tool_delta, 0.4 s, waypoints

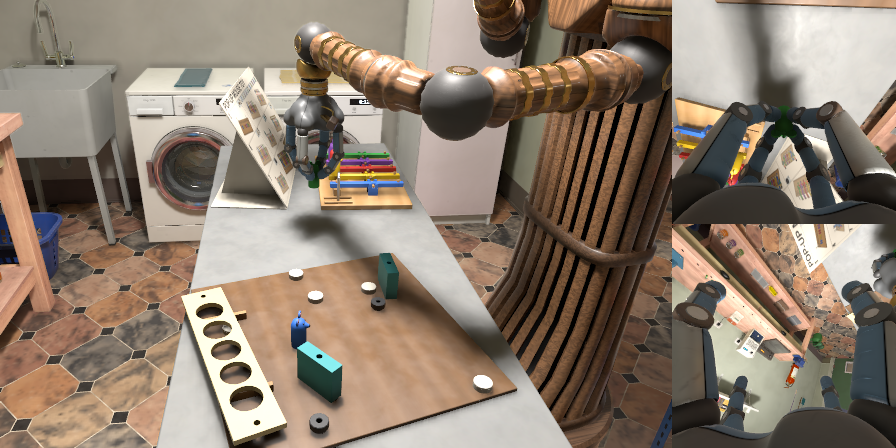R -201 -4 1272, -55 82 -17, 26 -3 -97, 195, tips 0 -110 179, 109 0 179, 0 109 179, -109 0 179. L -40 454 1131, 0 100 0, -38 0 -92, 19, tips 0 19 178, 20 0 177, 0 -20 178, -20 0 177. Base. Camera 611, 1 46 89, 100 -3 0

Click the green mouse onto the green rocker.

R501500501500501500500m500500500r500500500 L463385500500499565485t500481488i473500483m500528482r526500483 B500500500
